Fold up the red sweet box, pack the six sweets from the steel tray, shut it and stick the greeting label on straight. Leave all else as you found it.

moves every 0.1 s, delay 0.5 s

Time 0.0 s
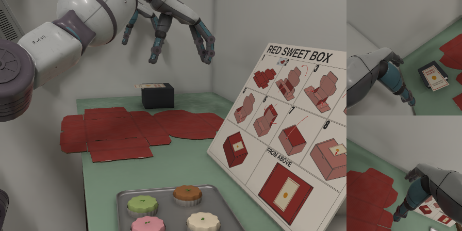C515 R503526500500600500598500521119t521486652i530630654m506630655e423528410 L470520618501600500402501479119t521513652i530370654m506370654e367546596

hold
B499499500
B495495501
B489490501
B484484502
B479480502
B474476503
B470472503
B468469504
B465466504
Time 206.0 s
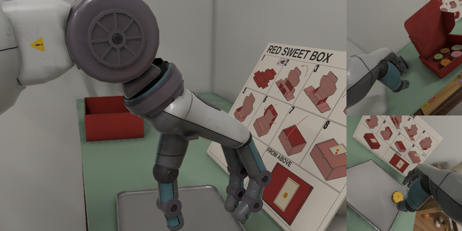C515 R509559358502600501592497539064t521516653i530600655m505600655e377507310 L423536574517598501402517496024t521464653i530420654m505420654e282528566

R500499500
R500499500
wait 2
R500517500
R501532501
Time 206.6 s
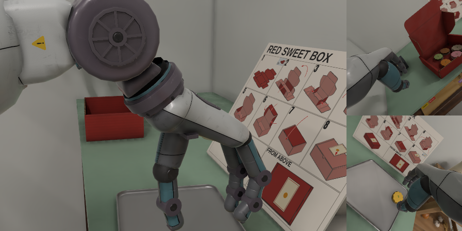C515 R509559358502600501592498539064t521516653i530600655m505600655e377507311 L423536574517598501402517496024t521464653i530420654m505420654e282528566

R501535501
R502523500500501499500t500503500i500498500m501497500
R500514500t500506500i500495500m501495500
R499508499t500504500i500498500m500498499
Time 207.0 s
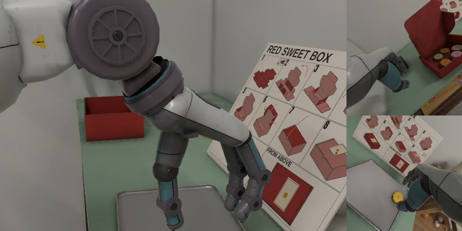C515 R509559358502600501592498539064t521516653i530600655m505600655e377507310 L423536574517598501402517496024t521464653i530420654m505420654e282528566

R500504499t500501500i500499500m500498500
R500505500i500499500m500499500
R500505500t500503500i500496500m500498500
Rt500501500i500498500m500499500
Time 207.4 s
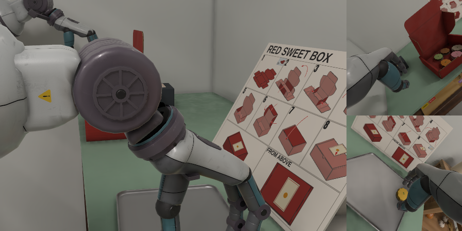C515 R510572358502600501592498538061t522517653i530599655m506598655e377511314 L423536574517598501402517496024t521464653i530420654m505420654e282528566

R500500500t500502500i500498500m500499500
Rt500506499i500496499m500497499
Rt500507499m500497499
Rt500507499i500496499m500497499
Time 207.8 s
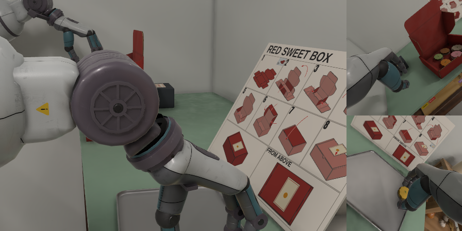C515 R509575358502600501592497538056t522520653i530596655m506595655e376512315 L423536574517598501402517496024t521464653i530420654m505420654e282528566

Ri500497500m500497500
hold
Rt500505500i500496500m500497500
hold
Rt500506500m500497500
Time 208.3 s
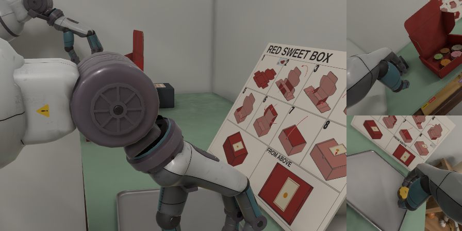C515 R509575358502600501592497538047t522525653i530591654m506593654e376512315 L423537574517598501402517496024t521464653i530420654m505420654e282528566

Rt500507499i500496499m500496499
R500492500
R500478500
R498468503
R493469509
R486478520
R479487531501501501500e493501494
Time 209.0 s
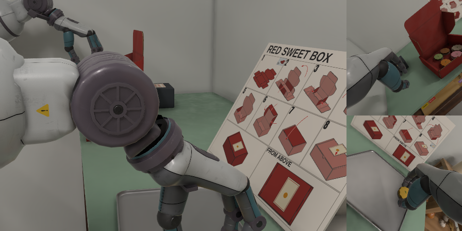C515 R509575358503600501592497538045t522525653i530590654m506591655e376512315 L423536574517598501402517496024t521464653i530420654m505420654e282528566

R473493540
R470495544501501501500
R469495545501502501500
R469496545
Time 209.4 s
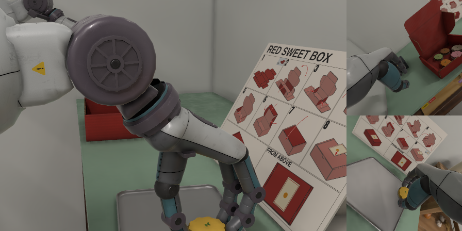C515 R508564360503600501592497538045t522525653i530590654m506591654e376509312 L423536574517598501402517496024t521464653i530420654m505420654e282528566

R470496545501501501500
R469496545501501501500
R469497545500502501500
R469497546
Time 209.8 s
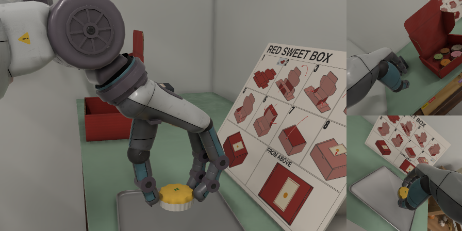C515 R497559375502600502593497537045t522525653i530590654m506591654e372512310 L423537574517598501402517496024t521464653i530420654m505420654e282528566

R469496545501501501500
R469495545501501502500
R469496545501501502500
R470496545501501501500
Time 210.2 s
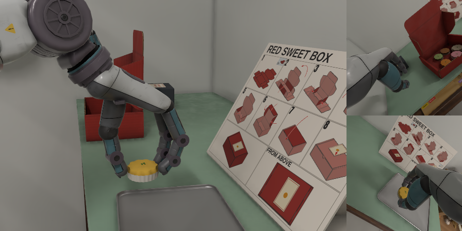C515 R484557395502600503594497534045t522525653i530590654m506591654e369518314 L423537574517598501402517496024t521464653i530420654m505420654e282528566

R469497545500502501500
R469496545500502501500
R469495546
R469496546501501501500e502514530
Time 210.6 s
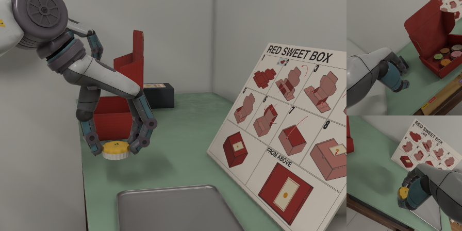C515 R470556414501600504595498532045t522525653i530590654m506591654e367525322 L423536574517598501402517496024t521464653i530420654m505420654e282528566

R469496545
R469496545501501501500
R470496545501502501500
R472497546
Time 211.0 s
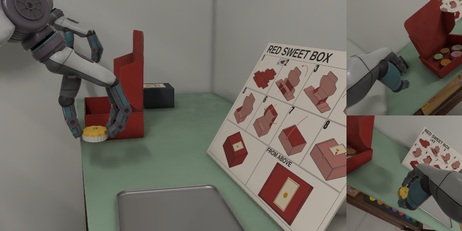C515 R457554433500600504596499529045t522525653i530590654m506591654e366533334 L423536574517598501402517496024t521464653i530420654m505420654e282528566

R477497548
R486499551e507505545
R494500553e510502547
R499501554e513498546
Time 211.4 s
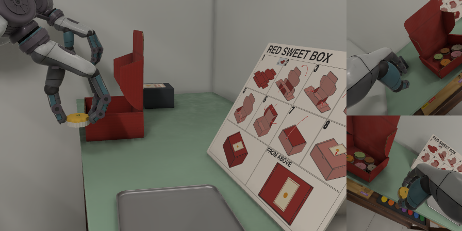C515 R443552453499600506596499528045t522525653i530590654m506591654e366539348 L423536574517598501402517496024t521464653i530420654m505420654e282528566

R500502555e524490539
R501501554e524488539
R501501554e514491544
R500501554501501500500e506493547
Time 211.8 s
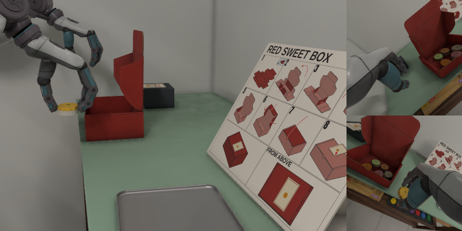C515 R433551474498600506596500526045t522525653i530590654m506591654e367543366 L423536574517598501402517496024t521464653i530420654m505420654e282528566

R501501554e504491547
R503503553e504489546
R507504550e507486541
R512506546e520477531
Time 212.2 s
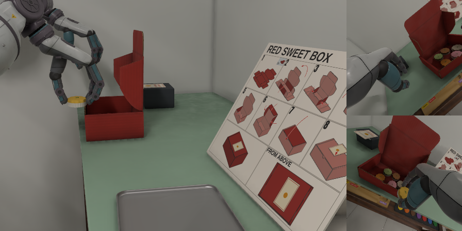C515 R433551497498600506596500526045t522525653i530590654m506591654e375540385 L423537574517599501402517496024t521464653i530420654m505420654e282528566

R519512536e532471517
R526519524e534470507
R528526513e523479503
R526528507e513487502
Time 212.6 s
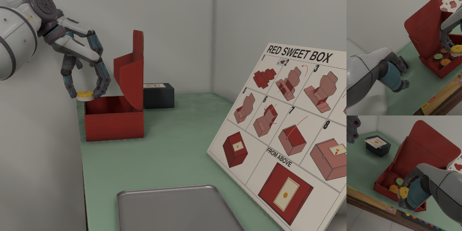C515 R434552521498600506597501525045t522525653i530590654m506591654e378536406 L423536574517599501402517496024t521464653i530420654m505420654e282528566

R518529504e510490499
R510527502e507494497
R504523500e501500497
R501520499e497504498
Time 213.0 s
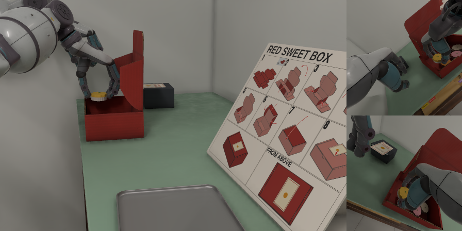C515 R441558537498600505597500526045t522525653i530590654m506591654e389525416 L423537574517599501402517496024t521464653i530420654m505420654e282528566

R501513499
hold
hold
hold
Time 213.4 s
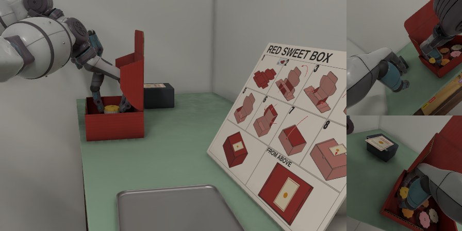C515 R449569540498600506597500526045t522525653i530590654m506591654e394519417 L423536574517598501402517496024t521464653i530420654m505420654e282528566

hold
Rt501504500i500498500m500499500
Rt500501500i500500501m500499500
Rt500499500i500501500m500501500
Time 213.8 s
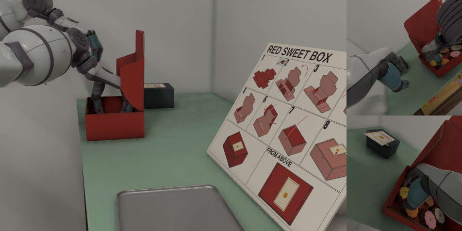C515 R449575540499600506597500526045t522525653i530590654m506590654e393520417 L423536574517598501402517496024t521464653i530420654m505420654e282528566

hold
Rt500499500i500501500m500502500
Rt500499500i500502500m500502500
Rt500497500i500503500m500504500
Ri500502500
Rt500497500m500504501
hold
R499493500m500504501
R497478499t500501500
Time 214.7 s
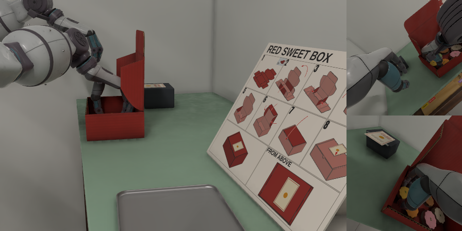C515 R449575540499600507597500526049t522523653i530592654m506592654e393521417 L423536574517598501402517496024t521464653i530420654m505420654e282528566

R492465498t500501500m500501500
R485463496i500501500m500499500e507496493
R479465492500499499500e506498489
R477467488500498497500e505501484
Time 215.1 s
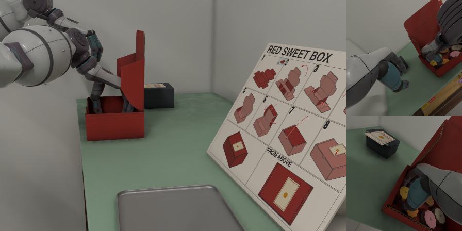C515 R449575539498600506597500525054t521520653i530594654m506594654e393521417 L423536574517598501402517496024t521464653i530420654m505420654e282528566

R480467483500496494500t500504500i499496500m500497500e506501478
R486468477501495490500t500505500i499495500m500495500e508501470
R491467473502493487500t500505500i500495500m500495500
R494468470501492486500t500504500i500495500m500495500
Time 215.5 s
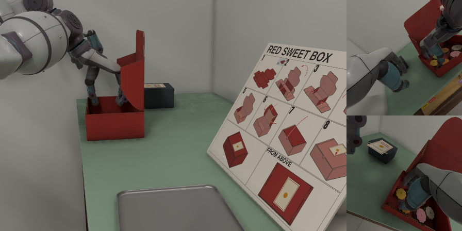C515 R444561538499600507597499526054t522521653i530594655m506596654e395520415 L423537574517598501402517496024t521464653i530420654m505420654e282528566

R497467472501493486500t500504500i500495500m500495500
R500464477502496487500t500504500i500495500m500495500e511490472
R503461484502499489500t500504500i500495500m500495500e511488484
R507457492501503492500t500504500i500495500m500495500e511487499
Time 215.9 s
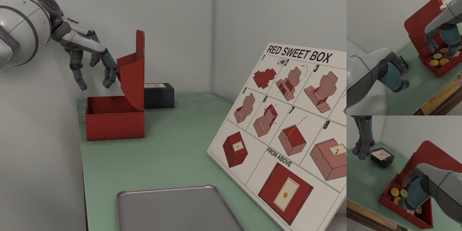C515 R437546530511599510594487531047t522524653i530590654m506592654e398520405 L423537574517598501402517496024t521464653i530420654m505420654e282528566

R510454498501506493500t500504500i500495500m500495500e512485512
R512452502502508494500t499505500i500495500m500495500e512483519
R514455504502508495500t499505500i500495500m500495500e511483521
R519462505501507495500t500505500i500495500m500495500e511483519
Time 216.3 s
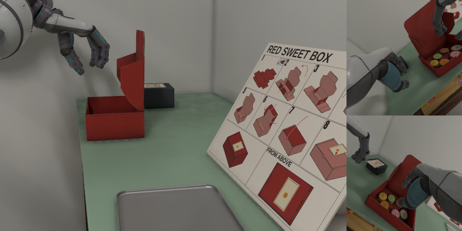C515 R437531519530594514586467538036t522529653i530584655m506585654e402518390 L423536574517598501402517496024t521464653i530420654m505420654e282528566

R526472506500505496500t500505500i500495500m500495500e510484515
R533483507500503498500t500505500i500495500m500495500e509485510
R538491508t500505500i500495500m500495500e508487506
R540497509t500505500i500495500m500495500e507488505
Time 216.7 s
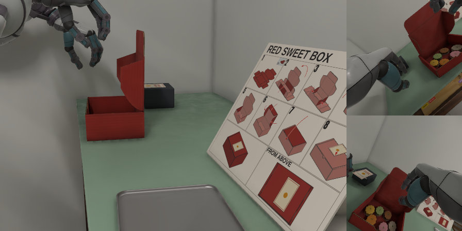C515 R442511518540590514586457529024t521534653i530578655m506579655e406512392 L423536574517598501402517496024t521464653i530420654m505420654e282528566

R541499509t500505500i500494500m500495500e506489505
R542499509t500505500i500495500m500495500e506488505
R533500507t500505500m500496500e505491504
R516501503t500505500
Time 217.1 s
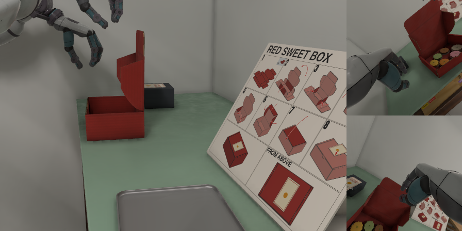C515 R455500521545589512586454523011t521540653i530571655m506573655e411505399 L423536574517598501402517496024t521464653i530420654m505420654e282528566

Rt500503499i500498499m500499499
Rt501510496i500492497m500496498
Rt501513495i500491496m500495498
Rt500505499i500496499m500499500
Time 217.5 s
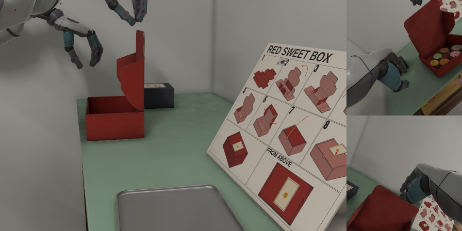C515 R472500525545589511586454523000t522547653i530565655m506566655e414499402 L423536574517598501402517496024t521464653i530420654m505420654e282528566

Rt500502500i499498499
R498507499501500499500t500501499i499498499
R495514498t500502499i500498499
R493516498
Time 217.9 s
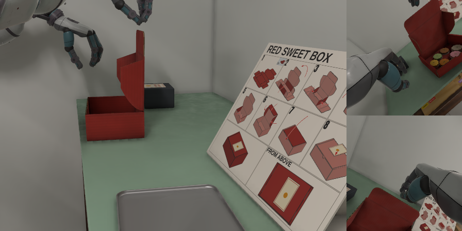C515 R474500525545589512585454523000t522551653i530564655m506563653e414498402 L423536574517598501402517496024t521464653i530420654m505420654e282528566

R493512498
R494509498
R494508499
R493508499
